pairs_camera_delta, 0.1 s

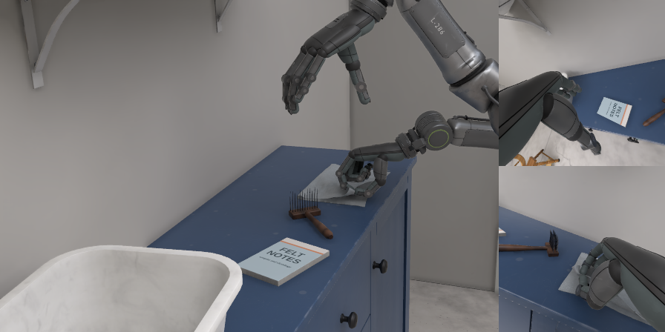R 245 71 1643, -38 92 11, -88 -40 27, 0, tips 19 47 127, 23 63 128, 8 53 75, -12 51 67, -26 50 61. L 141 -119 1228, 6 95 31, 98 -11 14, 114, tips 18 13 147, 25 -124 148, 5 -124 149, -15 -125 145, -33 -123 122. Camera 608, -6 -95 -31

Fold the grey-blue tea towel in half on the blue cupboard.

R: position x=+0 y=+0 z=+0 thumb thumb_x=+2 thumb_y=-5 thumb_z=+0 index index_x=-2 index_y=+8 index_z=+0 middle middle_x=-1 middle_y=-1 middle_z=+8 ring ring_x=+0 ring_y=-3 ring_z=+9 little little_x=+1 little_y=-2 little_z=+5 | L: position x=+0 y=+0 z=+0
